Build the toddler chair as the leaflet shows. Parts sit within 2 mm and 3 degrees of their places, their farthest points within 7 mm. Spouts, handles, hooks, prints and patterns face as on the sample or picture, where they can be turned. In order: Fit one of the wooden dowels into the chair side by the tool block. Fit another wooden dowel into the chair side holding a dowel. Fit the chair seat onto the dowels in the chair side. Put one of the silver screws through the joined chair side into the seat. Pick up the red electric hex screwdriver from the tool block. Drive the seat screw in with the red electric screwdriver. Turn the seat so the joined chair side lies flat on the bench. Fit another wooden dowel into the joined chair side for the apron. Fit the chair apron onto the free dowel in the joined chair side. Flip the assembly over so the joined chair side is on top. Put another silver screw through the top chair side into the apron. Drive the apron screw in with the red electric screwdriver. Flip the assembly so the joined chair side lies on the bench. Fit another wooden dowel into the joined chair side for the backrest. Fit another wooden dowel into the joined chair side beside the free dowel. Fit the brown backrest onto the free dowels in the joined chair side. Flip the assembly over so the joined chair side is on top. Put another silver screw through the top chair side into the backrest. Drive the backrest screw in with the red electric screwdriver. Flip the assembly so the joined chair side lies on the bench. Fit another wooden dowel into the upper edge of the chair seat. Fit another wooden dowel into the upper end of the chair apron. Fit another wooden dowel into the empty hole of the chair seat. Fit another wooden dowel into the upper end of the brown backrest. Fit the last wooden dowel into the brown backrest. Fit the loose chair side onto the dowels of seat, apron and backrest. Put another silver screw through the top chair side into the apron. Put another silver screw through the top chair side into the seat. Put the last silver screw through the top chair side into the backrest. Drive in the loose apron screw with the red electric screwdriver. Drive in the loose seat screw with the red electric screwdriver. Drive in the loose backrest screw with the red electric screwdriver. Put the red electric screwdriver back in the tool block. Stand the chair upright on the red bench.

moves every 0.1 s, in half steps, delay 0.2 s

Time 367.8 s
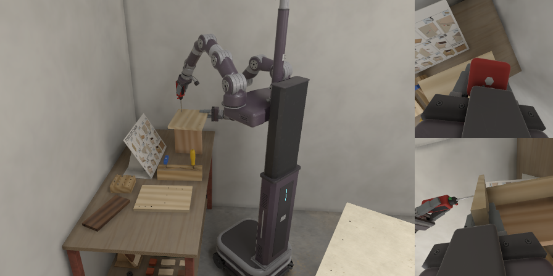C527 R486721776401500513500600500022e558655756 L454682775469590531565496576046e500587709

L503470492
L504454493
L506442494
L507440493
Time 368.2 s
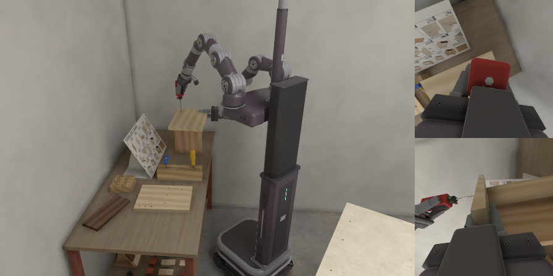C527 R485720776401499511499600503022e559655756 L453681774469590530564496577046e500586708

L506440494
L506468494
hold
hold
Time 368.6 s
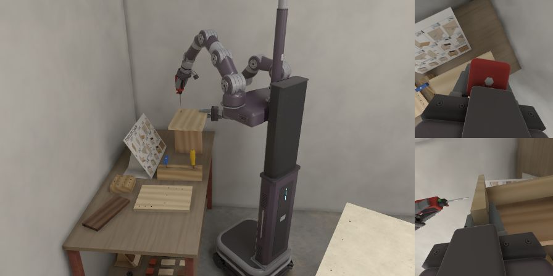C527 R486720776401500511500600502022e559654756 L453671773470591529567498574046e502580705

L501498498
hold
hold
hold
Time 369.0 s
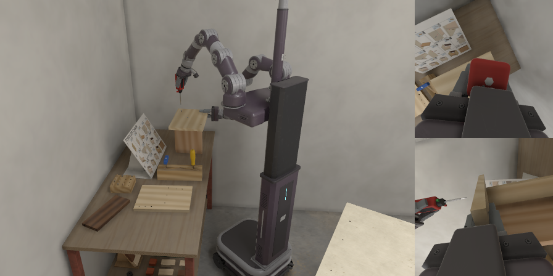C527 R486720776401500510500600502022e559655756 L453670773470591529567498574046e502580705

hold
L502496497
hold
hold
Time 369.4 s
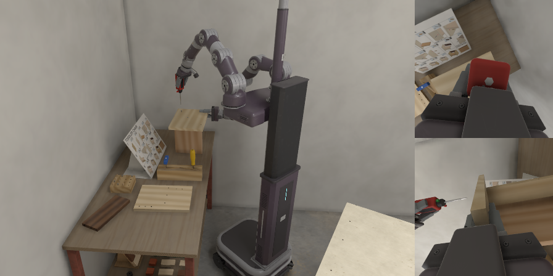C527 R486720776401500511500600502022e559655756 L453670773470591530567498574046e502580705

R502498497497502501524
hold
R502498497497500501500
hold
hold
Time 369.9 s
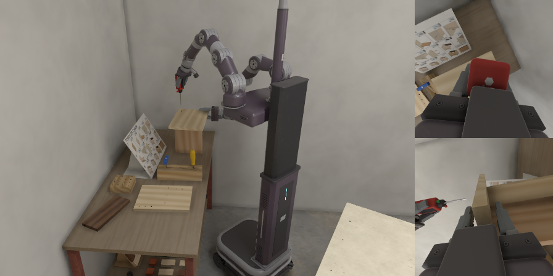C527 R486720776401500511500600501046e559655756 L453670773470591530567498574046e502580705

hold
hold
hold
R501498496
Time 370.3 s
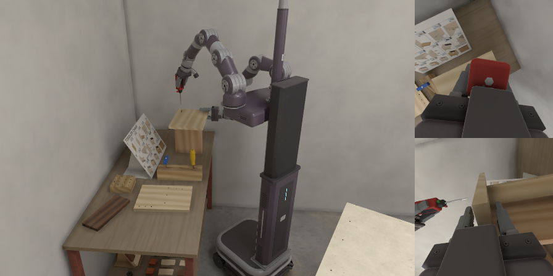C527 R486720776401499511499600500046e559655756 L453670773470591529567498574046e502580705

hold
hold
hold
R509498497
R521498494
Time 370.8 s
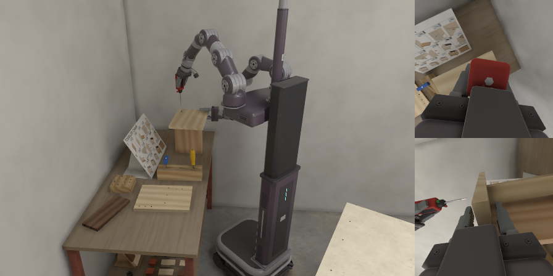C527 R486720776401500511500600500046e559655756 L453670773470591530567498574046e502580705

R538498494
R552496494
R566496491
R570492492
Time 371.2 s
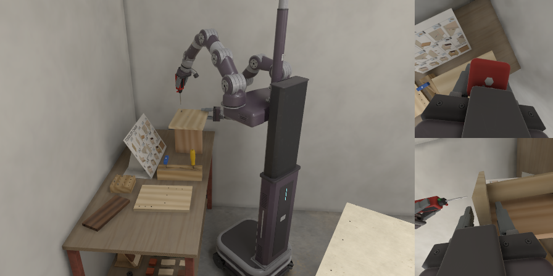C527 R489720775401500511500600500046e560654757 L453670773470591530567498574046e502580705

R565478493
R552460494
R533438493
R518422495
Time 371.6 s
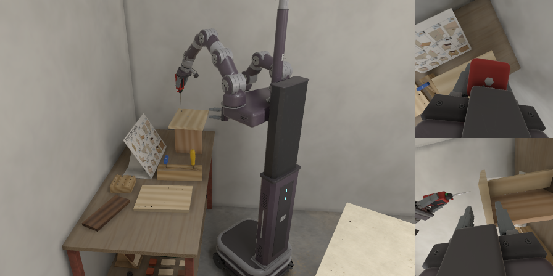C527 R505718774401500512500600500046e568650761 L454670773470591529567498574046e502580705

R507420497
R501426498
R499444497
R499464497
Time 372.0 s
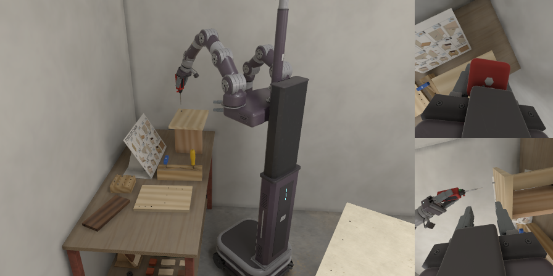C527 R510705773401500512500600500046e570635763 L454670773470591529567498574046e502580705

R501482498
hold
hold
hold
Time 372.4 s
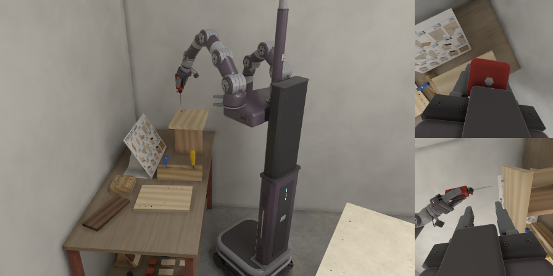C527 R510695773401500511500600500046e570627763 L454670773470591530567498574046e502580705

B502498504
B506491516
B513482532
B520474546
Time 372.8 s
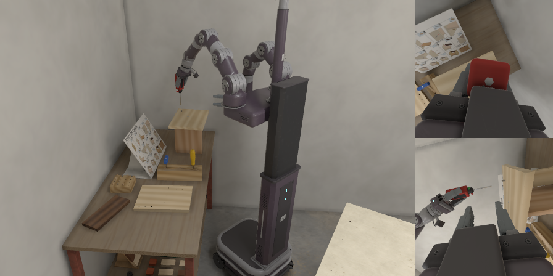C527 R509695773401499510499600500046e570627764 L453670772469591529566498575046e502580705

B526468557
B529464565
B529463567
B528465564
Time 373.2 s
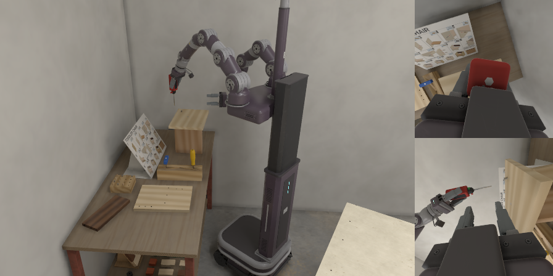C527 R497695776400499495499600500046e560628775 L441670767465591524554498584046e500580708

B525469558
R501496491 B520475547
B514482532
B507491516
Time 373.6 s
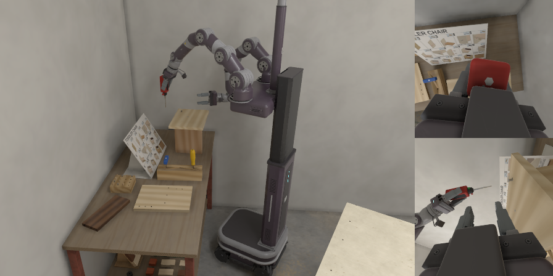C527 R481695778403499477499600500046e543627788 L428670759461591517538498593046e497580711

B504495510
B507489518
B513478534
B520469549
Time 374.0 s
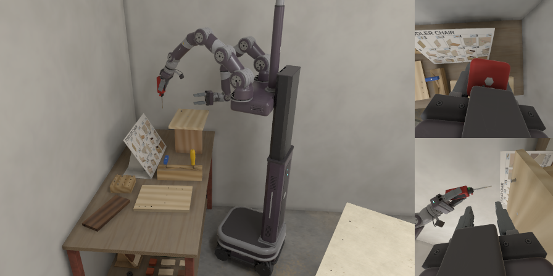C527 R476695777404499471499600500046e537627792 L425670755460591515532498595046e496579712

B525463559
B528459565
B528458567
B526461564
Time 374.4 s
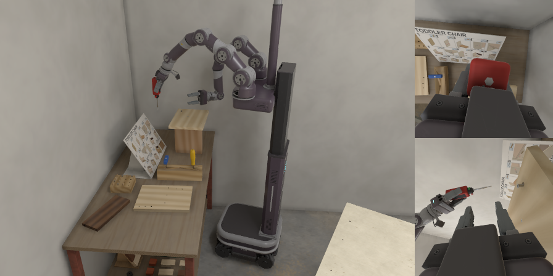C527 R465695777410499457499600499046e524628800 L417670747459591509517498598046e494580715

B523466556
B518473544
B512482529
B505492513
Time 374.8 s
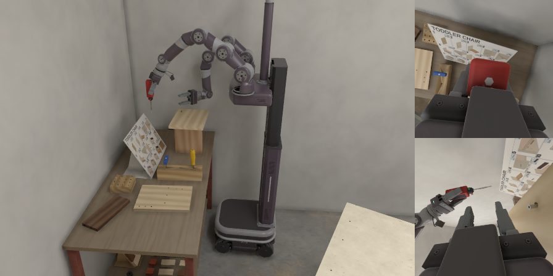C527 R451695774419499441500600499046e504627807 L410670736458591501499498600046e492580718

hold
hold
hold
hold
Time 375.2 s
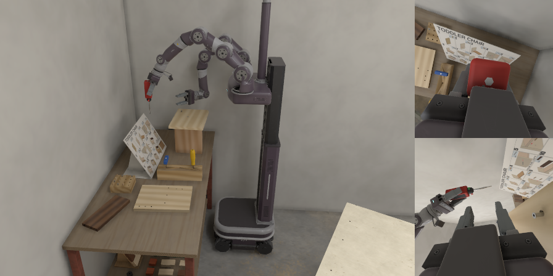C527 R448695773422499438500600499046e498627809 L409670733458591499495498600046e491579719

hold
hold
hold
hold
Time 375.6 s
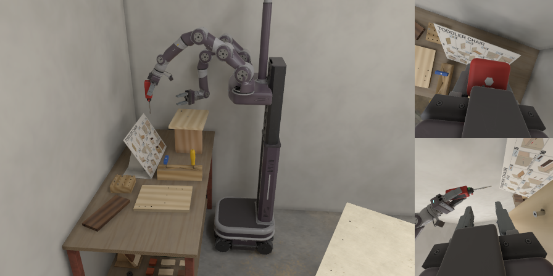C527 R448695773422499438500600499046e498627809 L409670733458591499495498600046e491580719

hold
R499492502499502497500
R490488508498506492500
R476488518498512482500
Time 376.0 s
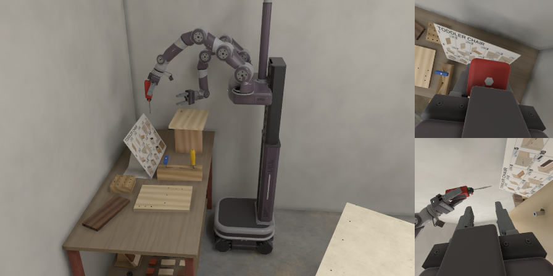C527 R448695773422500438500600499046e498627809 L409670733458591500495498600046e491580719

R465494527498518470514
R456504538499528458500
R450514546499536451500
R452522554503540449500
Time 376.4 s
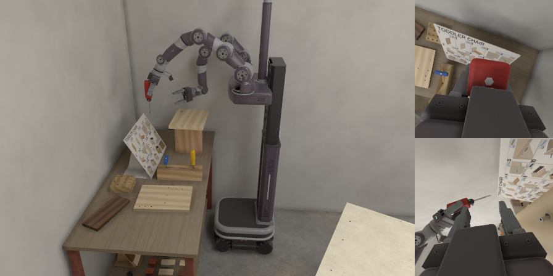C527 R442694778416513447517598497060e498620808 L409670733458591499495498600046e491580719

R457528561505544448500
R469532561510544449500
R483532554514540447500
R499526538516534443500
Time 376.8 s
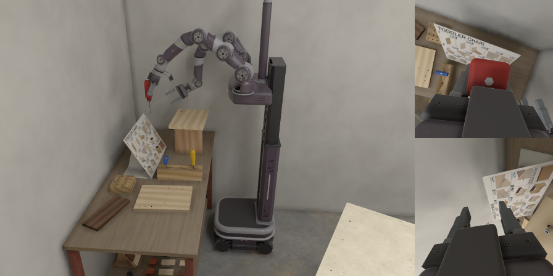C527 R431700790416547474551585488060e497607805 L409670733458591499495498600046e491580719

R515520517515524441500
R529512493510512437500
R539500473508502433500
R549490458507496432500
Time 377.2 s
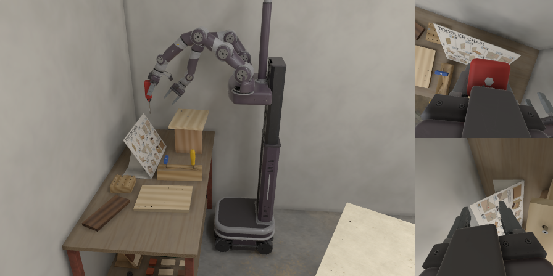C527 R432706797440580496579559482060e497598799 L409670733458591499495498600046e491580719

R557484447502492432500
R562484443498492434500
R560490446499496440500
R549506456499498451500
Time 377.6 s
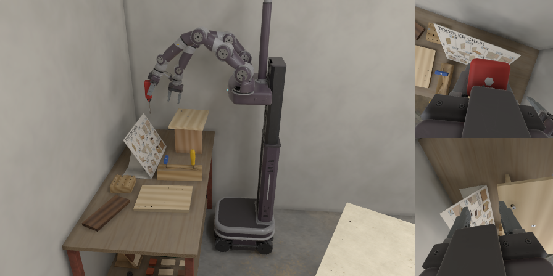C527 R442704787486599498598514486060e494593793 L409670733458591499495498600046e491580719

R537522467497500465500
R524526482497500479500
R513522492499500490500
R507512497
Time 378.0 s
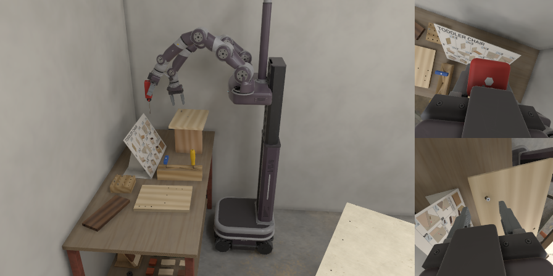C527 R451707779518598497597481487060e489599788 L409670733458591500495498600046e491580719

hold
hold
R502498501
hold
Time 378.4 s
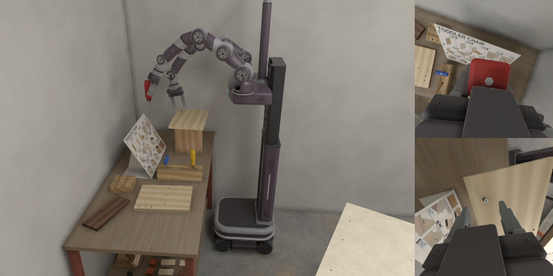C527 R452709778521598497597479487060e488603787 L409670733458591500495498600046e491580719

hold
R502498501
R502498501
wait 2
R502500501
R502504501
R503508502
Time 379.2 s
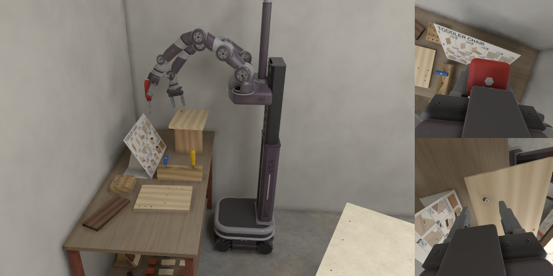C527 R452709778521598497597479487060e488603787 L409670733458591500495498600046e491580719

R503514502
R502518501
R501520503
R501522503
